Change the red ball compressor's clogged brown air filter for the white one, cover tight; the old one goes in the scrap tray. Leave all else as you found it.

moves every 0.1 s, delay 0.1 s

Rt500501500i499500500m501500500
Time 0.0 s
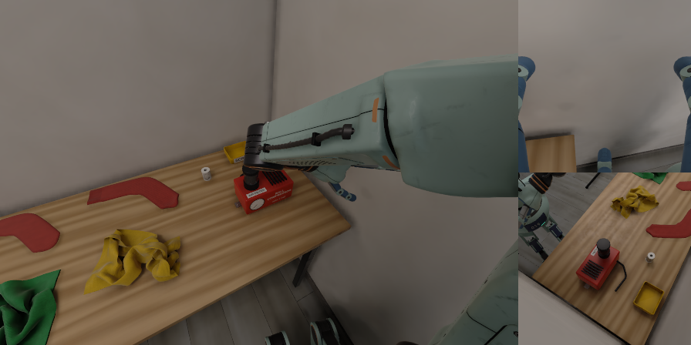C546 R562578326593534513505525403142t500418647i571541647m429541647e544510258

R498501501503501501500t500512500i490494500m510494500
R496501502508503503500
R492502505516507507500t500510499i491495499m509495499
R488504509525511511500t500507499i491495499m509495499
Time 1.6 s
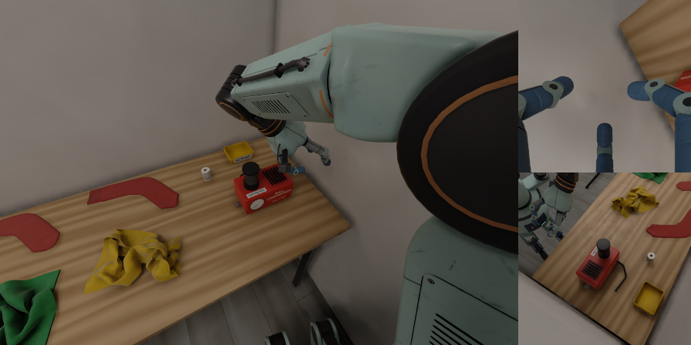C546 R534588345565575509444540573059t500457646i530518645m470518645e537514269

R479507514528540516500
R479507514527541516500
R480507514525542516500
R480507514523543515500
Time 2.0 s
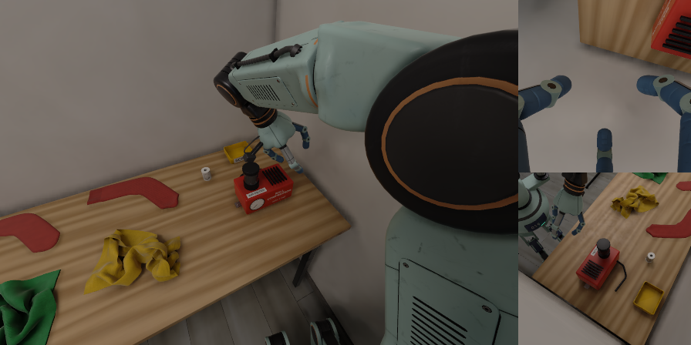C546 R524591351551585507495495600075t500454646i540523647m460523647e535517274

R479507515521545515500
R479507515519546515500
R479507514517547515500
R479507513516547514500
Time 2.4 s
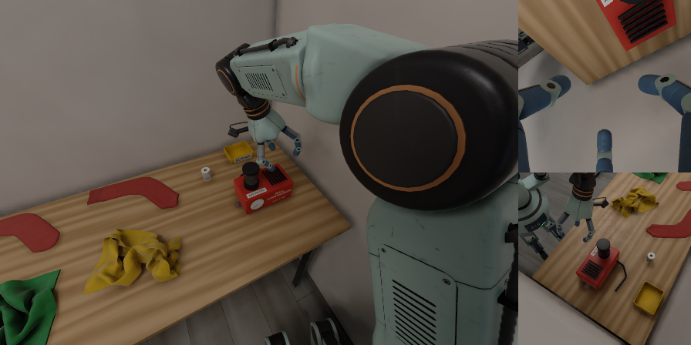C546 R515595357536593504562473574077t500454646i540523647m460523647e533520279

R479508514513547513500
R479507514511548513500
R480508514509549513500
R480508514507550513500
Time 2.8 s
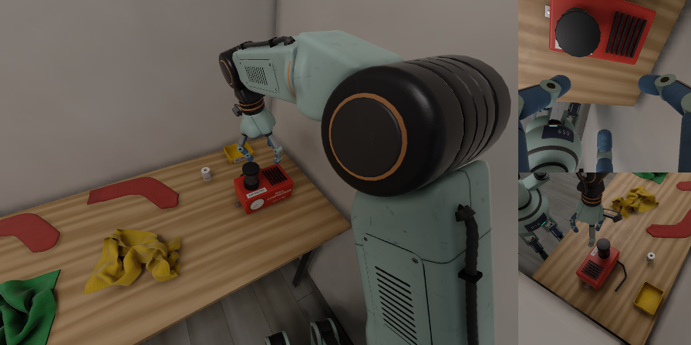C546 R505598364520598502598480508077t500454646i540523647m460523647e531524285

R481509513505548512500
R482511512503546511500
R485513510502539508500
R490515507501531506500
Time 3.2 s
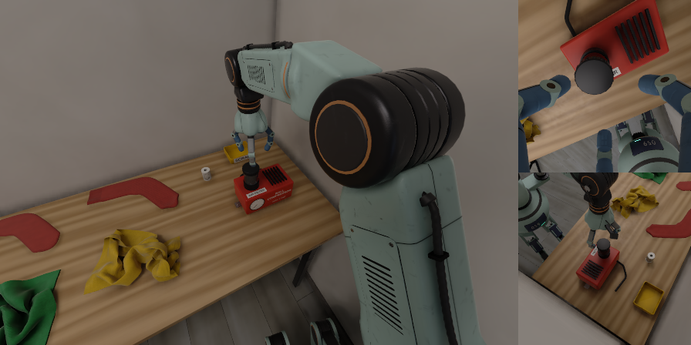C546 R496602369504600500581497441077t500454646i540523647m460523647e530528290

R495513504500521503500
R498511501500512501500
R499507500500506501500
hold
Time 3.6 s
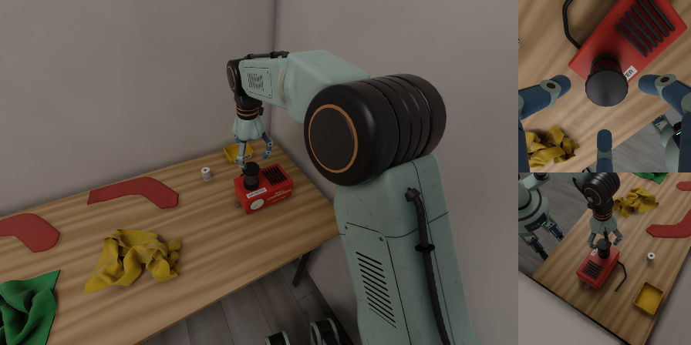C546 R494608371500600500561500421077t500454646i540523647m460523647e529530293

R501500500500500500500
hold
hold
R500503499
R501509498500501500500
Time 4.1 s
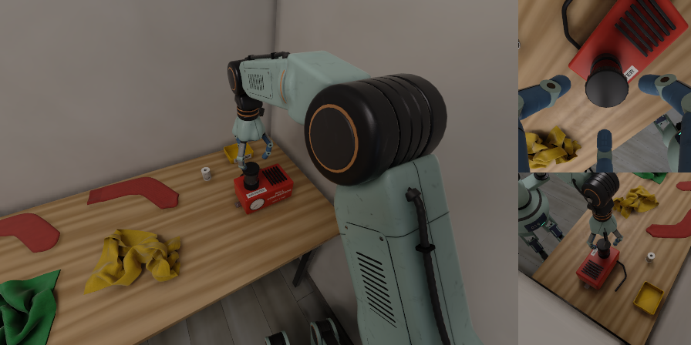C546 R494608371500600500561500421077t500454646i540523647m460523647e529530293

R501517497
R501524497500501500500
R501523498500501500500
R501516499t500501500i499500500m501500500
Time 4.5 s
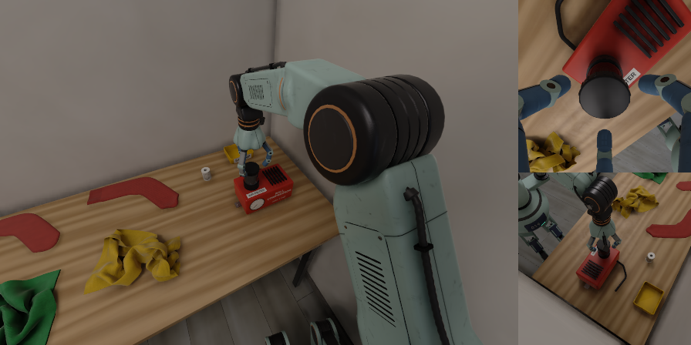C546 R495616369500600499560500420077t500454646i540523647m460523647e529530293

R500509499t500505500i496498500m504498500
R500503500
Rt500505500i496497500m504497500
Rt500504500i496497500m504497500
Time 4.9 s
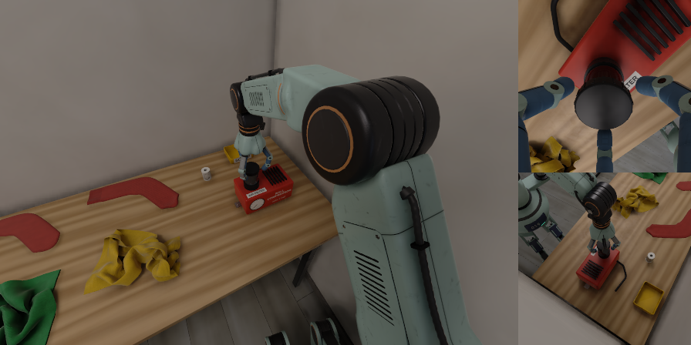C546 R495619369500600500559500419069t500458646i537522647m463522647e529531294

Rt500504500i496498500m504498500
Rt500504500i496498500m504498500
Rt500504500i496498500m504498500
Rt500504500i496498500m504498500
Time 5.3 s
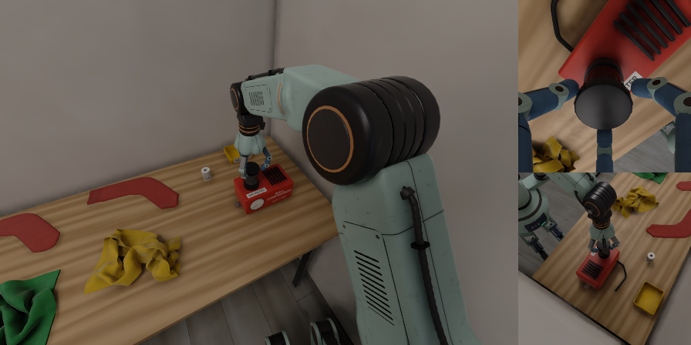C546 R495619369500600500559500419059t500463646i533519647m467519647e529531294

Rt500504500i496498500m504498500
Rt500499500i496498500m504498500
Ri499499500m500499500
Rt500513496i484491494m516491494
R500500500500493500500t500526491i470483485m530483485
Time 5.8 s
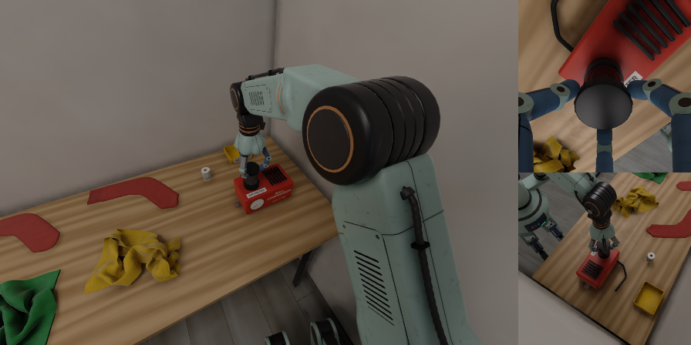C546 R495619369500600500559500419054t500464646i530517647m470517647e529531294

R500500500500482500500t500533485i462478475m539478475
R500500500500467500500i464477476m539479476
R499500499500453500500t500531486i466476477
R499499499500446500500m541481476
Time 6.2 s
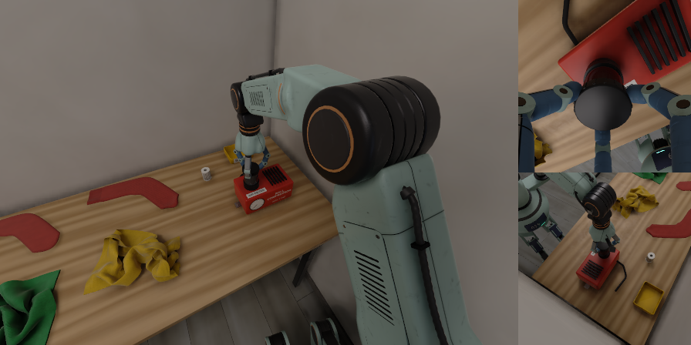C546 R495619369500600500584500445049t500467646i525518646m470515646e529531294

R500499499500443499500
R500500499500443499500
R500500499500444500500
R500500499500444500500m537479477
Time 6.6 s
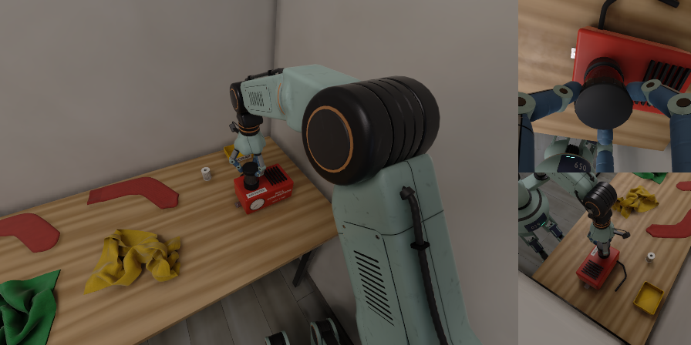C546 R495619369500600500597500525049t500467646i528516646m472517646e529531294

R500500499500443500500
R500500499500444500500
R501500499500444499500
R501500499500444499500
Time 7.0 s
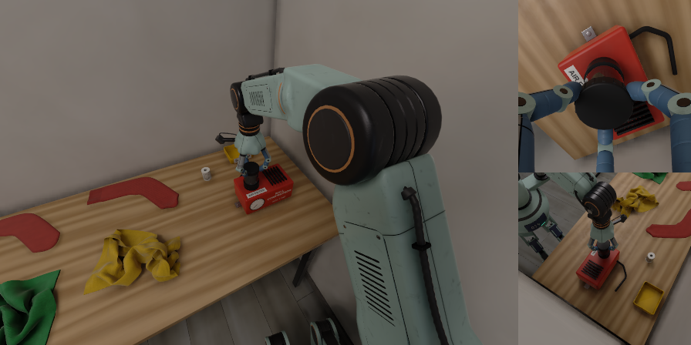C546 R495619369499600500554500584049t500467646i528516646m472517646e529531294

R501500499500444499500
R501500499500444500500
R501500499499444500500
R501500499500445499500
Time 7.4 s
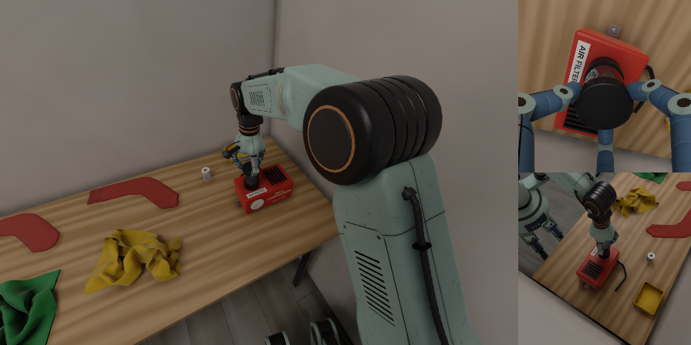C546 R495619369499600500463500593049t500467645i528516646m473517646e529531294

R501500499500445499500m537477476
R501500499500444499500
R501500500500444499500
R501500500500444500500
